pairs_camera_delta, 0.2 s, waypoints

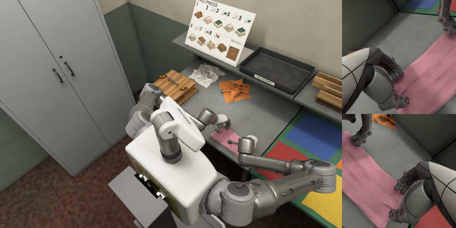R 441 201 1366, 14 63 76, 55 -69 47, 43, tips 14 21 134, 26 80 136, 7 81 135, -11 44 71. L 324 99 1474, 14 64 76, -84 48 -25, 44, tips 14 -20 134, 26 -80 136, 7 -81 135, -11 -44 71. Base. Camera 2050, -14 -64 -76

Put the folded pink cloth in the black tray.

R: position x=-3 y=-3 z=-8 rotation rx=-0.2 ry=-0.9 rz=-1.0 grip=+1 thumb thumb_x=+0 thumb_y=-1 thumb_z=+0 index index_x=+0 index_y=+0 index_z=+0 middle middle_x=+0 middle_y=+0 middle_z=-1 ring ring_x=+0 ring_y=+0 ring_z=+0 | L: position x=-5 y=-4 z=-7 rotation rx=+0.1 ry=+0.8 rz=+1.0 grip=+1 thumb thumb_x=+0 thumb_y=+0 thumb_z=-1 index index_x=+0 index_y=+0 index_z=+0 middle middle_x=+0 middle_y=+0 middle_z=+0 ring ring_x=+0 ring_y=+0 ring_z=+0 | base forward=+0 left=+0 turn_left=+0.0
